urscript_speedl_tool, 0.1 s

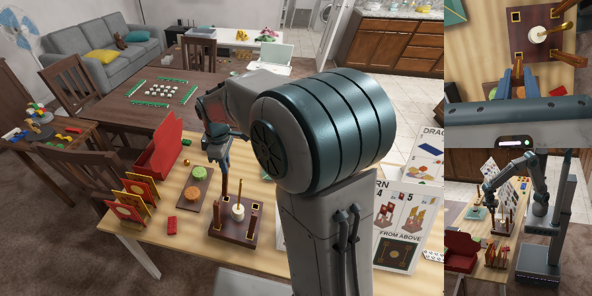R 12 497 427, 17 98 -6, -28 -1 -96, 18. Base. Camera 725, 0 69 72, 100 0 0

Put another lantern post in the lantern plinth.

speedl(in_tool([0.007, 0.000, 0.055, 0.00, 0.00, 0.00]), a=5)
rq_move(254)
set_base([0.000, 0.000, 0.00])
